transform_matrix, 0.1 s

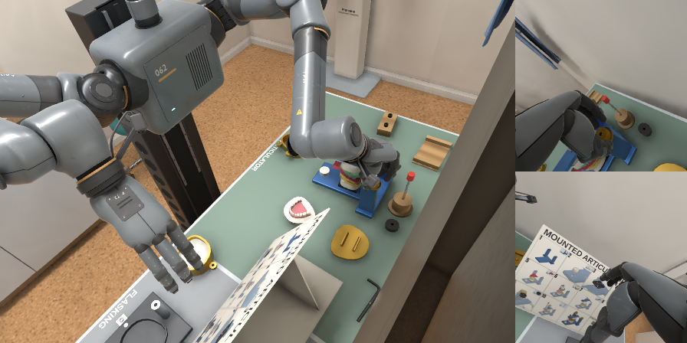R 469 -379 310, -1 0 -100, 98 -17 -1, 96, tips 17 -13 122, 29 106 123, 6 107 125, -18 107 121. L 646 37 142, -1 4 -100, -38 -93 -4, 32, tips 17 -23 123, 26 -71 124, 6 -71 124, -13 -40 66. Base. Camera 789 -471 766, -47 47 -75, 80 59 -14
right matrix: 0.174 0.985 -0.007 0.469 0.985 -0.174 0.002 -0.379 0.001 -0.007 -1.000 0.310; gripper: 0.096; thumb: 0.017 -0.013 0.122; index: 0.029 0.106 0.123; middle: 0.006 0.107 0.125; ring: -0.018 0.107 0.121
left matrix: 0.926 -0.377 -0.005 0.646 -0.377 -0.925 0.042 0.037 -0.021 -0.037 -0.999 0.142; gripper: 0.032; thumb: 0.017 -0.023 0.123; index: 0.026 -0.071 0.124; middle: 0.006 -0.071 0.124; ring: -0.013 -0.040 0.066
base: 0.000 0.000 0.000

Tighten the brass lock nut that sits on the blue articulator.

right matrix: 0.174 0.985 -0.005 0.469 0.985 -0.174 0.003 -0.379 0.002 -0.006 -1.000 0.309
left matrix: 0.999 -0.019 -0.029 0.646 -0.018 -0.999 0.034 0.038 -0.030 -0.033 -0.999 0.140
